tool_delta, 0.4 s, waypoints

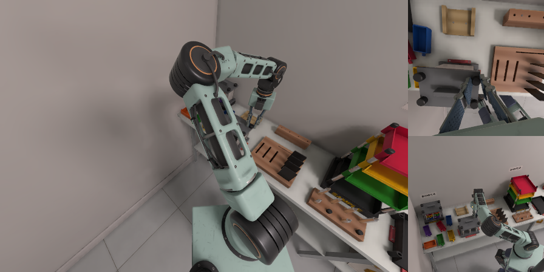R 253 514 498, 1 100 -1, 91 -1 -42, 23. Base. Camera 647, 0 78 63, 100 0 0

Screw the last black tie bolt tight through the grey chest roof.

R498498500500500512477 B500500500
